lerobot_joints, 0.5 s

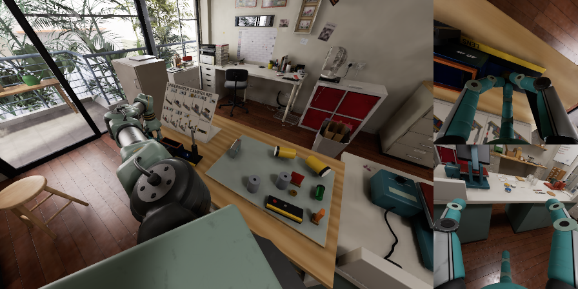R joints 137 53 106 124 47 130 58, 270 -545 203, 95 10 -29, 2 -97 -26, 142, tips 0 -82 147, 71 41 147, -71 41 147. L joints 107 112 -115 40 -115 94 80, -1 831 46, 1 0 -100, -100 1 -1, 9, tips 0 16 146, 5 -8 143, -12 -2 143. Torso joints 413. Base. Head 66 41. Camera 54 74 596, 30 69 -66, 92 -40 0
{"right_j1.pos": 136.9, "right_j2.pos": 53.1, "right_j3.pos": 105.6, "right_j4.pos": 123.8, "right_j5.pos": 47.2, "right_j6.pos": 129.8, "right_j7.pos": 57.7, "right_grip.pos": 100, "right_thumb_x.pos": 0.0, "right_thumb_y.pos": -81.8, "right_thumb_z.pos": 146.7, "right_index_x.pos": 70.7, "right_index_y.pos": 40.8, "right_index_z.pos": 146.7, "right_middle_x.pos": -70.7, "right_middle_y.pos": 40.8, "right_middle_z.pos": 146.7, "left_j1.pos": 107.2, "left_j2.pos": 112.3, "left_j3.pos": -115.1, "left_j4.pos": 40.3, "left_j5.pos": -115.2, "left_j6.pos": 94.4, "left_j7.pos": 79.9, "left_grip.pos": 6, "left_thumb_x.pos": 0.0, "left_thumb_y.pos": 16.0, "left_thumb_z.pos": 146.2, "left_index_x.pos": 5.0, "left_index_y.pos": -7.7, "left_index_z.pos": 143.1, "left_middle_x.pos": -11.9, "left_middle_y.pos": -2.1, "left_middle_z.pos": 143.3, "t1.pos": 412.6, "forward.pos": 0.0, "left.pos": 0.0, "turn_left.pos": 0.0, "pan.pos": 66.4, "tilt.pos": 41.3}

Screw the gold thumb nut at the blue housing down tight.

{"right_j1.pos": 136.8, "right_j2.pos": 53.2, "right_j3.pos": 105.8, "right_j4.pos": 123.5, "right_j5.pos": 47.3, "right_j6.pos": 129.7, "right_j7.pos": 57.9, "right_grip.pos": 100, "right_thumb_x.pos": 0.0, "right_thumb_y.pos": -81.8, "right_thumb_z.pos": 146.7, "right_index_x.pos": 70.7, "right_index_y.pos": 40.8, "right_index_z.pos": 146.8, "right_middle_x.pos": -70.7, "right_middle_y.pos": 40.8, "right_middle_z.pos": 146.8, "left_j1.pos": 100.3, "left_j2.pos": 113.1, "left_j3.pos": -111.1, "left_j4.pos": 44.3, "left_j5.pos": -113.3, "left_j6.pos": 94.7, "left_j7.pos": 55.0, "left_grip.pos": 12, "left_thumb_x.pos": 0.0, "left_thumb_y.pos": 17.1, "left_thumb_z.pos": 146.3, "left_index_x.pos": 14.5, "left_index_y.pos": -8.7, "left_index_z.pos": 146.1, "left_middle_x.pos": -14.4, "left_middle_y.pos": -8.6, "left_middle_z.pos": 147.0, "t1.pos": 413.4, "forward.pos": 0.0, "left.pos": -0.2, "turn_left.pos": 0.0, "pan.pos": 66.3, "tilt.pos": 41.3}
